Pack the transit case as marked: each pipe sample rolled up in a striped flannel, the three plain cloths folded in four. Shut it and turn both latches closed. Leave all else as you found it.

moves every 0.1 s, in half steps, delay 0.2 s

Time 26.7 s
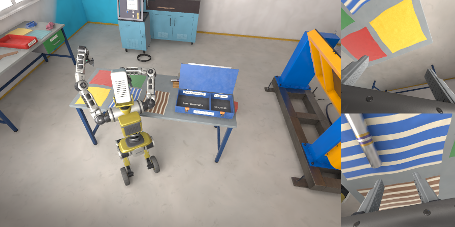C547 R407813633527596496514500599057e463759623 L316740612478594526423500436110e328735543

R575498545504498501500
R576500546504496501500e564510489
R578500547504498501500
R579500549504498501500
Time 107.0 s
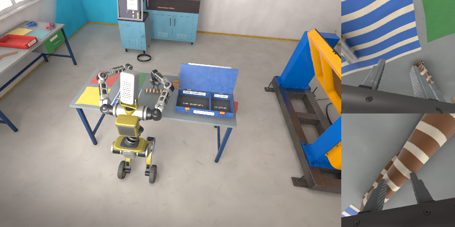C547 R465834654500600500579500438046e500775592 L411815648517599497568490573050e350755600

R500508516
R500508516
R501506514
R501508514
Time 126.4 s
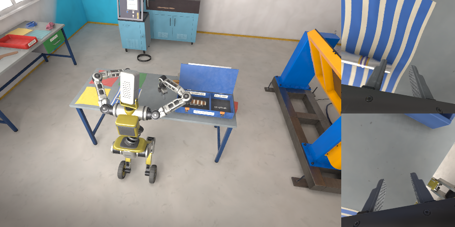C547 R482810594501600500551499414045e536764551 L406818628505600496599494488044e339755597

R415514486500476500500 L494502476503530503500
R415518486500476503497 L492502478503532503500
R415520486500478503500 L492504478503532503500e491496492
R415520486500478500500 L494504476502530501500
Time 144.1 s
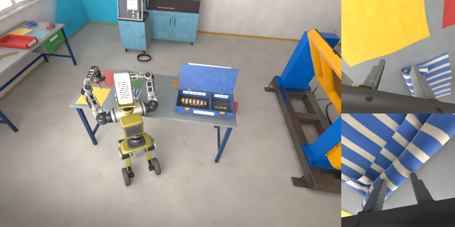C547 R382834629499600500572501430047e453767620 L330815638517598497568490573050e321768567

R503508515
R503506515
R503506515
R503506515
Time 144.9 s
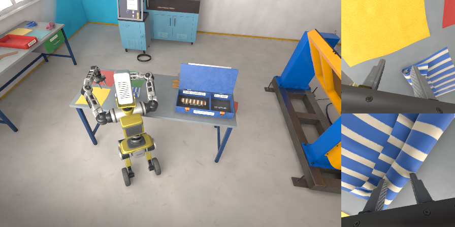C547 R383834635500600500572500430047e453768620 L330815638517598497568490573050e321768567

R503506515
R503506515
R501506517
R501506517
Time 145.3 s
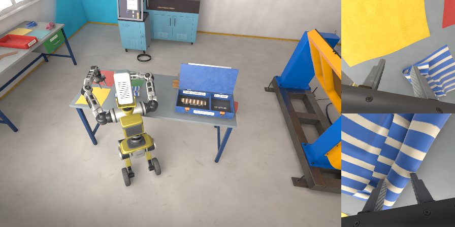C547 R384834638500600500572500430047e453769621 L330815638517598497568490573050e321768567

R503506515
R503506515
R502506513
hold
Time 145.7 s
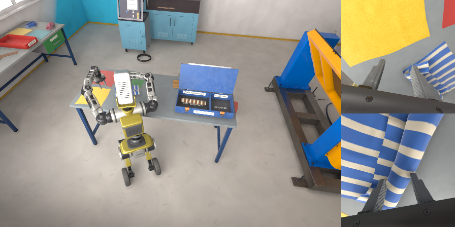C547 R384835641500600500572500430047e452770621 L330815638517598497568490573050e321768567

hold
hold
hold
R502500501
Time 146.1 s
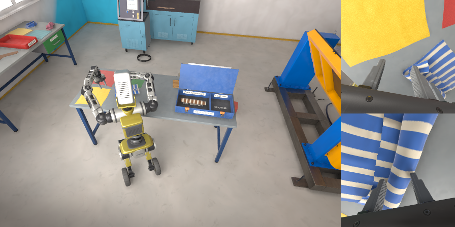C547 R384835642500600500572500430047e452770621 L330815638517598497568490573050e321768568

R500498503
R500494503
R500490500
R500484500
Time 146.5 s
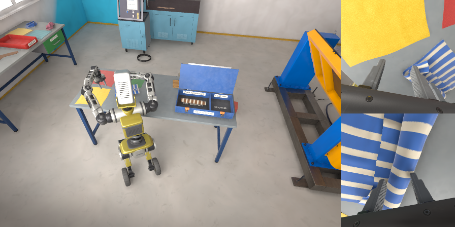C547 R385834643500600500572500430047e453770621 L330815638517598497568490573050e321768568

R498478499502500501504
R495470496502504501500
R494464492500508500504
R492462491500508500500
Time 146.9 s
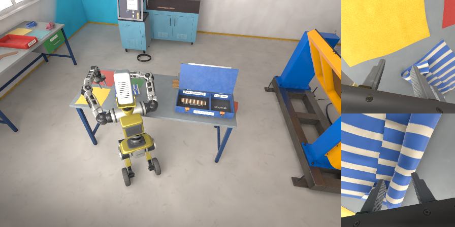C547 R384829642500600501571501429051e453768620 L330815638517598497568490573050e321768568

R492466491500508500500
R495478493
hold
hold
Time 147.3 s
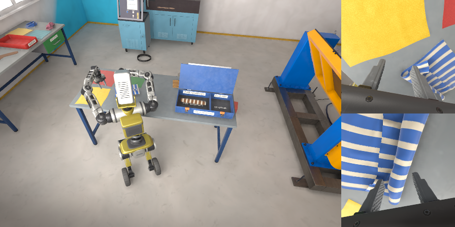C547 R383822640500600501567501426055e452765618 L330815638517598497568490573050e321768568

hold
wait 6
R505508491500494500492
R510514482500486500483
R510518479499482502500
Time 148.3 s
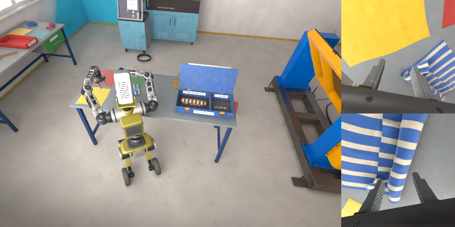C547 R383823640500600501567501426055e452765619 L330815638517598497568490573050e321768567

R508518481499482502491
R507520485500482500500
R503520490500484500493
R502522494498486499500
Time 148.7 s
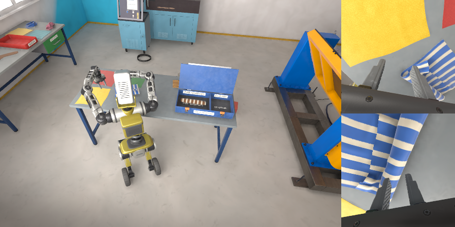C547 R385827636499600500577501436029e456766620 L330815638517598497568490573050e321768567

R503522497500486500500
R501524498500492500500
R500524500
R500514500
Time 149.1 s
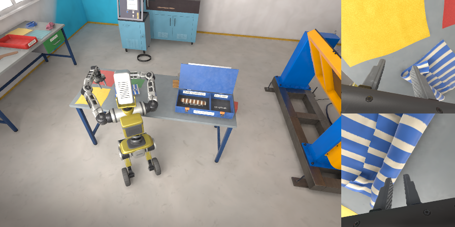C547 R385831635499600500583501444022e456768621 L330815638517598497568490573050e321768567

hold
R500500500
hold
hold
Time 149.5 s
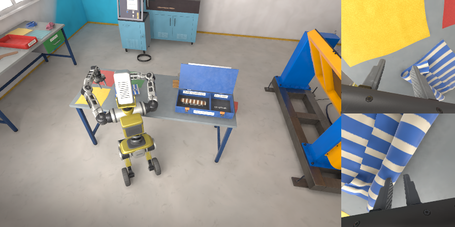C547 R385834635499600500583500444022e456769621 L330815638517598497568490573050e321768567

R500502500
R500504500
hold
R500506500
R499506504
R498506509
R497506510
R498506512
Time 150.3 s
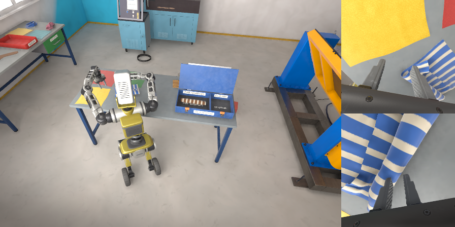C547 R385834636499600500583501444022e456769621 L331815638517598497568490573050e321768567

R498506512
R498506512
R498508512
R497508510
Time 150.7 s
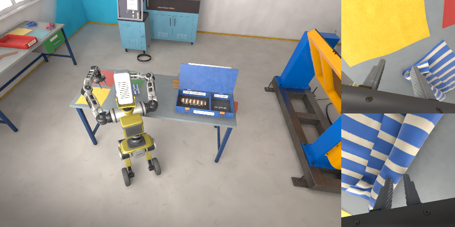C547 R384834638499600500583501444022e455770621 L330815638517598497568490573050e321768567

hold
R502508501
hold
hold
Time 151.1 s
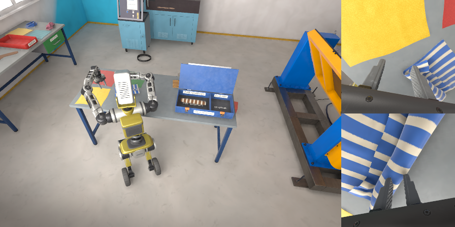C547 R384834639499600500583501444022e454771621 L330815638517598497568490573050e321768568

hold
R500506506
R499506510
R498506512
R498506512
R498508512
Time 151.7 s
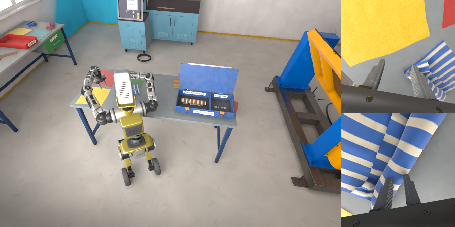C547 R384834641499600500583501444022e453771621 L330815638517598497568490573050e321768567

R498508512
R498508512
R497508510
hold
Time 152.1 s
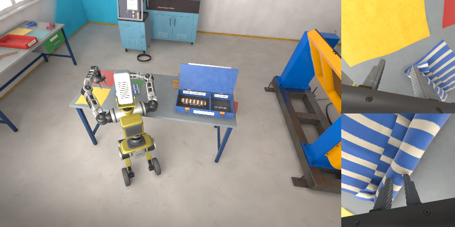C547 R383834643499600500583501444022e452772621 L330815638517598497568490573050e321768567

R500508503
hold
hold
hold
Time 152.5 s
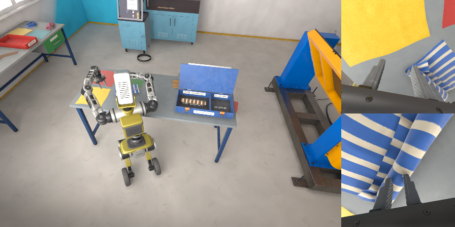C547 R383834644499600500583500444022e451772621 L330815638517598497568490573050e321768568

R499506504
R498506509
R498506509
R498508509
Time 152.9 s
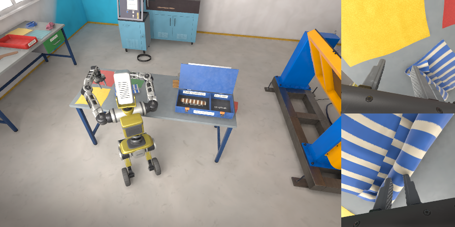C547 R383834645500600500583500444022e451772621 L330815638517598497568490573050e321768567

R497508510
R497508513
R498508512
R498508509
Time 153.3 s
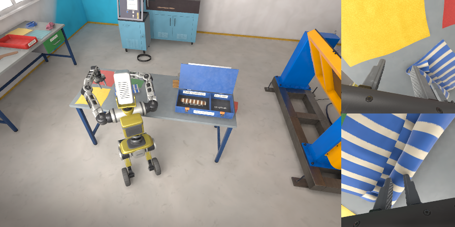C547 R382833647500600500583500444022e449773621 L330815638517598497568490573050e321768567

hold
hold
hold
hold
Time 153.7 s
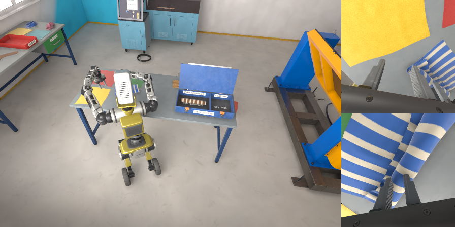C547 R382834648499600500583500444022e449773621 L330815638517598497568490573050e321768568

R499508504
R498508509
R498506509
R498508509
R497508510
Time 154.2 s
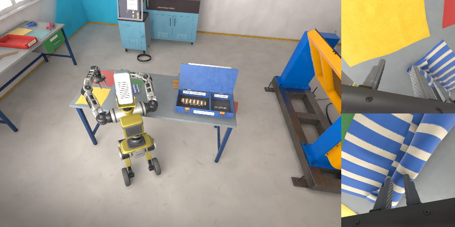C547 R381834650499600500583500444022e448774621 L330815638517598497568490573050e321768567

R497508510
R498508509
hold
hold
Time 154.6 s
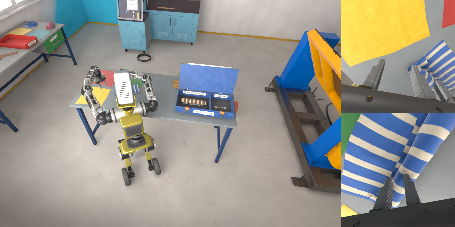C547 R381834652499600500583500444022e446775621 L330815638517598497568490573050e321768568

R500500500
R500502500
hold
R500500500
R500498500
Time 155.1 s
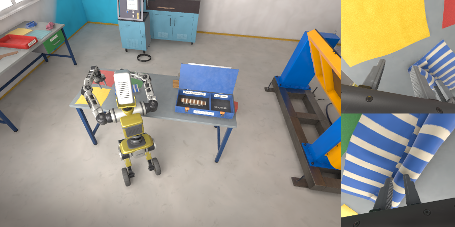C547 R381833652500600500583500444022e446775621 L330815638517598497568490573050e321768568

R500492500
R500486500
R504484493501498498500
R504488483
R507494477
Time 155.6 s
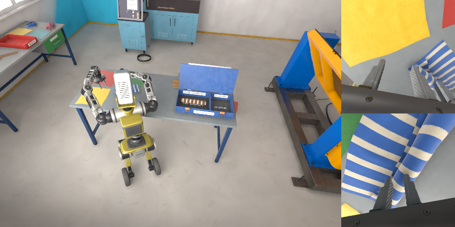C547 R381831652500600500583500445022e447773621 L330815638517598497568490573050e321768567

R508498472
R507498470
R508500472
hold
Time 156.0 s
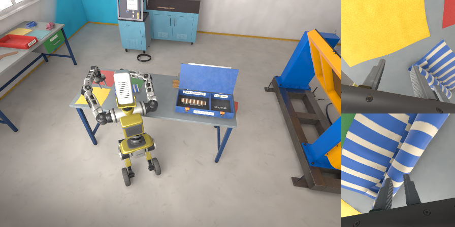C547 R382830646500600500584500445022e450771621 L330815638517598497568490573050e321768568

R501500496
hold
hold
R503506497
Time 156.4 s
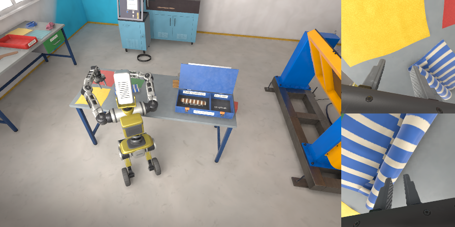C547 R383830643500600500584500445022e451770621 L330815638517598497568490573050e321768568

R504512495
R503516497
R501516498
R500512500
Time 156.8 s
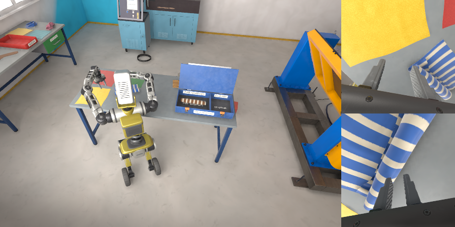C547 R384832643500600500584500445022e452771621 L330815638517598497568490573050e321768568

hold
hold
hold
hold
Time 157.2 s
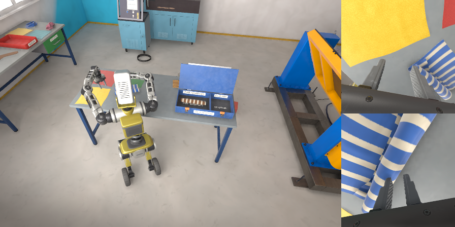C547 R384834643500600500584500445022e452772621 L330815638517598497568490573050e321768567

R500502500
R500504500
hold
R500504503
R498504509
R498504512
R498504512
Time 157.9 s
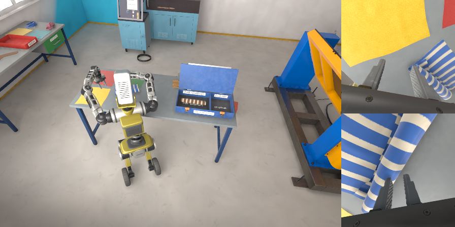C547 R384834643500600500584500445022e452772621 L330815638517598497568490573050e321768567

R497506513
R497506513
R497506513
R498506512
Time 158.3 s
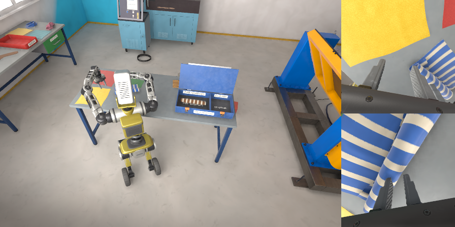C547 R383834646500600501584500445022e450773621 L330815638517598497568490573050e321768567

R498506512
R497506513
R497506513
R497506513
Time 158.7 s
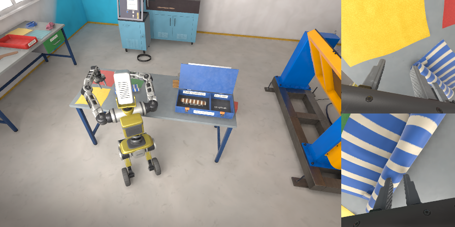C547 R382834648500600500584500445022e449774621 L330815638517598497568490573050e321768567

R497506513
R498506512
R498506512
R497506513
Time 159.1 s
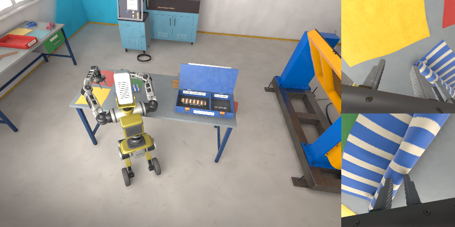C547 R382834651500600500584500445022e447775621 L330815638517598497568490573050e321768567

R497506513
R497506513500500500500
R497506513
R498506512
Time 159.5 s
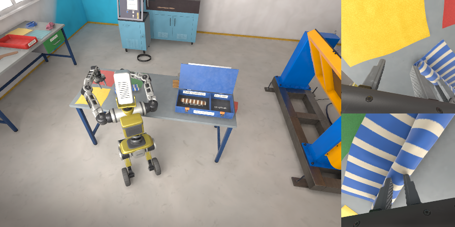C547 R381834654500600500584500445022e445776621 L330815638517598497568490573050e321768567

R498506512
R497506513
R497506513
R497506513
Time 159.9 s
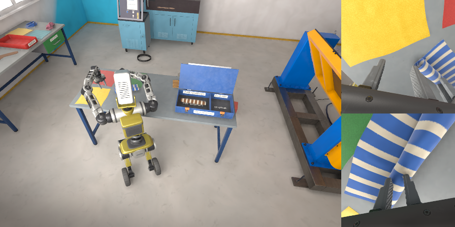C547 R380834656500600500584500445022e443777621 L330815638517598497568490573050e321768567

R497506513
R497506513
R497506510
hold
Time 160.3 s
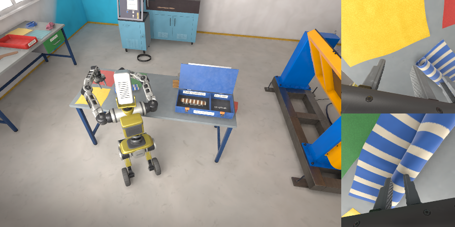C547 R380834659500600500584500445022e440778620 L330815638517598497568490573050e321768568

hold
R500500500
hold
hold
hold
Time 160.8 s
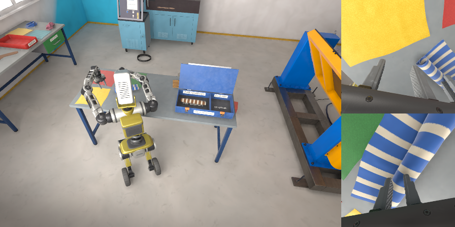C547 R379834660500600500584500445022e439778620 L330815638517598497568490573050e321768568

R499496502
R499490502
R500486500500502500508
R504490498500514500500
R508494496500526500508
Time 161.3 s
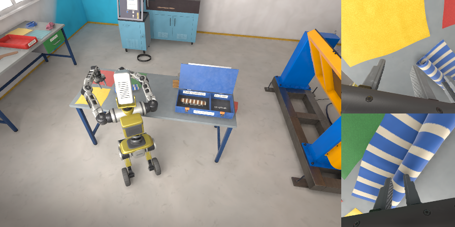C547 R379832660500600500584500445022e439778620 L330815638517598497568490573050e321768568

R508498496500532500500
R507498495500532500508
R507498495500532500500
R508496496500532500508
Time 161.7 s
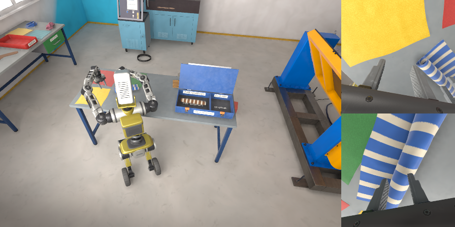C547 R381831659500600500571500430045e442776620 L330815638517598497568490573050e321768568

R508498496500530500500
R508498494500530500507
R510498495500532500500
R508496496500532500508
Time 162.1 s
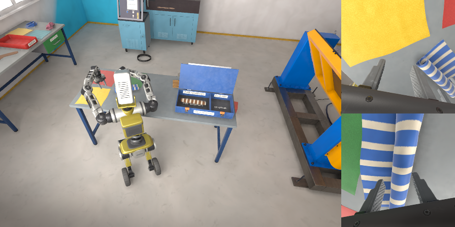C547 R382831658500600500552500415060e444774621 L330815638517598497568490573050e321768568

R507498495500532500500
R507498495500528500500
R504498498500518500500
hold
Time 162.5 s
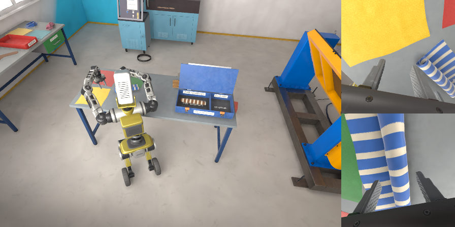C547 R384830657500600500530500405068e447773621 L330815638517598497568490573050e321768567

R500500500
hold
R500502500
R500516500
R500528500
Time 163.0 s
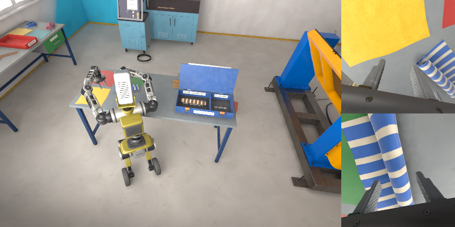C547 R384830657500600500525500403068e447773621 L330815638517598497568490573050e321768567

R501534498
R501534498499498502497
R500534500
R500532500
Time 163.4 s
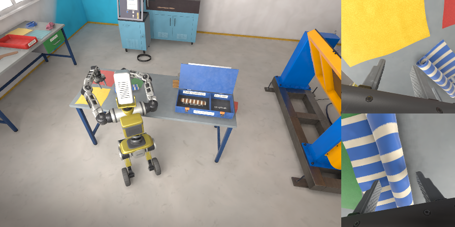C547 R385836657500600500525500403068e447776622 L330815638517598497568490573050e321768567

R500520500
R500506500
hold
hold
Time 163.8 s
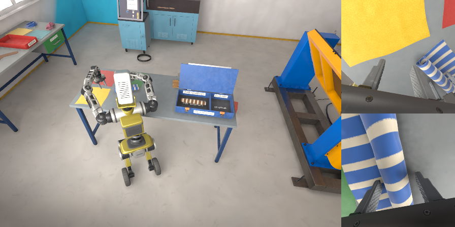C547 R385841657500600500526500403065e448778622 L330815638517598497568490573050e321768567

R500500500500500500497
hold
R500500500500500500497
hold
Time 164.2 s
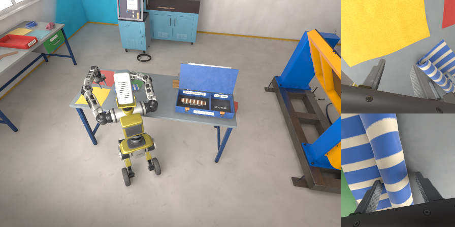C547 R385841657500600500526500403062e448778622 L330815638517598497568490573050e321768567

R500500500500500500497
hold
R500500500500500500497
hold
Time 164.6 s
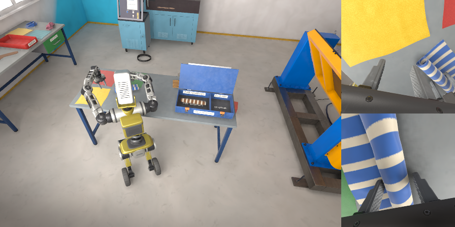C547 R385841657500600500526500403056e448778622 L330815638517598497568490573050e321768567

R500500500500500500497
hold
R500500500500500500497
hold
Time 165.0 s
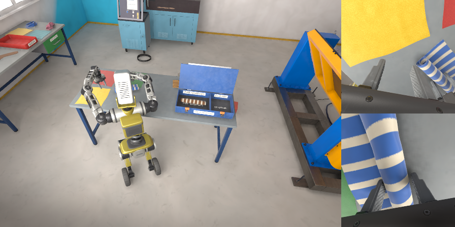C547 R385841657500600500526500403050e448778622 L330815638517598497568490573050e321768568

R500500500500500500497
hold
R500500500500500500497
hold
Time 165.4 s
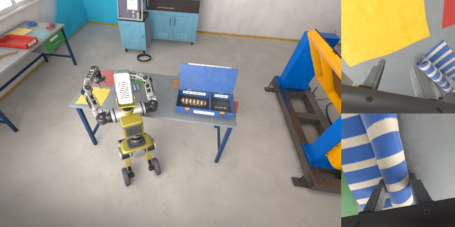C547 R385841657500600500526500403044e448778622 L330815638517598497568490573050e321768568

R500500500500500500497
hold
R500500500500500500497
hold
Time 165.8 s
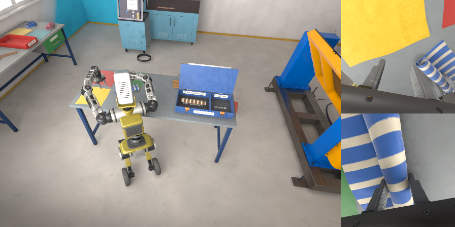C547 R385841657499600500526500403037e448778622 L330815638517598497568490573050e321768568

R500500500500500500497
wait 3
R503496487
R506494474
R509494468501502498500
R509496468
